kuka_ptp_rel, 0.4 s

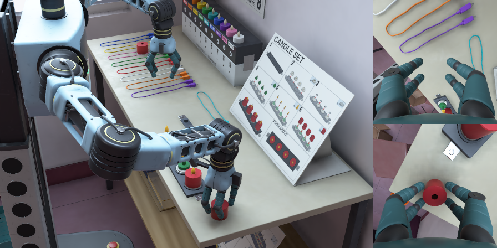R joints 78 70 -96 104 82 -74 -16, 441 -340 33, 0 0 -100, 62 78 0, 38, tips 19 -27 131, 19 27 131, -19 27 131, -19 -27 131. L joints 80 75 -87 132 -96 87 44, 358 254 111, 0 0 -100, 97 -23 0, 44, tips 19 30 131, 19 -30 131, -19 -30 131, -19 30 131. Torso joints 678. Base. Camera 207 -1400 1015, 11 82 -56, 99 -14 0

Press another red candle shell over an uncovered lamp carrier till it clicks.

R: PTP_REL {A1 0.22, A2 -0.19, A3 -0.49, A4 -0.27, A5 0.06, A6 0.30, A7 -0.05}
R: GRIP(11.7)
R: SET_thumb({thumb_x 0.1, thumb_y 9.2, thumb_z -3.8})
R: SET_index({index_x 0.0, index_y -14.7, index_z -6.3})
R: SET_middle({middle_x 0.0, middle_y -15.4, middle_z -6.3})
R: SET_ring({ring_x 0.0, ring_y 14.0, ring_z -5.4})
L: PTP_REL {A1 -0.03, A2 -0.12, A3 -0.04, A4 -0.13, A5 -0.03, A6 -0.01, A7 0.00}
L: GRIP(43.3)
